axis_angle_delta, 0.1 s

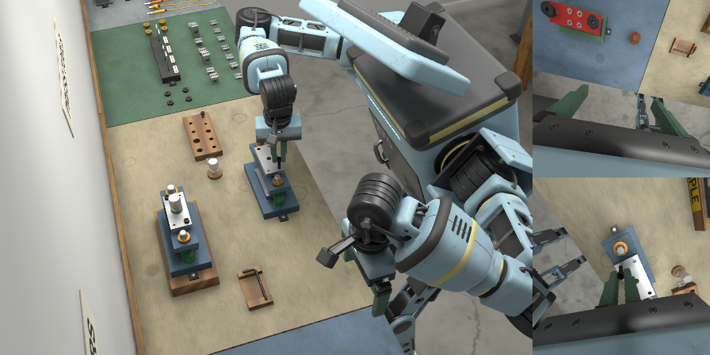R 366 -113 1042, 1 0 -100, 97 -24 1, 11. L 376 398 1204, 0 0 -100, 0 -100 0, 110. Base. Camera 679 897 2060, -18 -67 -72, -95 30 -4

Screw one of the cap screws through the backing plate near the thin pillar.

right position: 0.0 0.0 -0.5; gripper: 0.0
left position: 0.0 0.0 0.0
base: 0.0 0.0 0.0
